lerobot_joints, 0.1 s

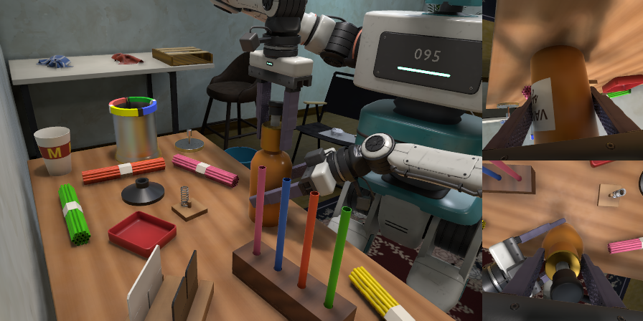R joints 122 47 -107 118 -68 87 77, 380 -184 193, 0 0 -100, -18 -98 0, 62. L joints 73 15 -102 112 -160 37 -120, 385 -196 65, 31 -80 -52, 93 36 0, 86. Torso joints 322. Base. Camera 922 221 463, -67 -61 -43, -69 73 3
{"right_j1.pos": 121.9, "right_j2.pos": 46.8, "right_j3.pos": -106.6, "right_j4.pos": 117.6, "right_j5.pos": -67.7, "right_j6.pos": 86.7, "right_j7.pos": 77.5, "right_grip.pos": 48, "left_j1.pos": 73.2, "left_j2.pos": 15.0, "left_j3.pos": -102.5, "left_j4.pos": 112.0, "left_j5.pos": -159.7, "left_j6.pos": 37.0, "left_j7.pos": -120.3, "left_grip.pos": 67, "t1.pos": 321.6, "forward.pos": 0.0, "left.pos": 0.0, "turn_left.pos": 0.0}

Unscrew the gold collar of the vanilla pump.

{"right_j1.pos": 122.4, "right_j2.pos": 46.7, "right_j3.pos": -107.1, "right_j4.pos": 117.6, "right_j5.pos": -67.5, "right_j6.pos": 86.4, "right_j7.pos": 85.4, "right_grip.pos": 32, "left_j1.pos": 73.7, "left_j2.pos": 14.8, "left_j3.pos": -102.7, "left_j4.pos": 112.0, "left_j5.pos": -158.9, "left_j6.pos": 37.1, "left_j7.pos": -120.4, "left_grip.pos": 60, "t1.pos": 321.7, "forward.pos": -0.1, "left.pos": 0.0, "turn_left.pos": 0.0}
